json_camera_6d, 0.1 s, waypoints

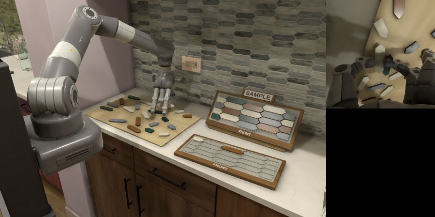R 12 -20 1383, 2 92 38, -31 37 -87, 16, tips 0 -23 158, 30 112 167, 0 17 160, -30 111 168. Base. Camera 620, -3 -90 -43
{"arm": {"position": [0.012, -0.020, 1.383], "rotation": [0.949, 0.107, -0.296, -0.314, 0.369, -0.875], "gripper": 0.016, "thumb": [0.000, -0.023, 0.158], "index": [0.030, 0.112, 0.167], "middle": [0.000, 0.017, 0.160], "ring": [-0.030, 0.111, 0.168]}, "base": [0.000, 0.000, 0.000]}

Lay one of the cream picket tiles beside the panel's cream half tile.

{"arm": {"position": [0.040, 0.003, 1.316], "rotation": [0.977, -0.119, 0.175, 0.206, 0.349, -0.914], "gripper": 0.001, "thumb": [0.000, -0.021, 0.157], "index": [0.030, 0.112, 0.167], "middle": [0.000, 0.013, 0.158], "ring": [-0.030, 0.117, 0.163]}, "base": [0.000, 0.000, 0.000]}
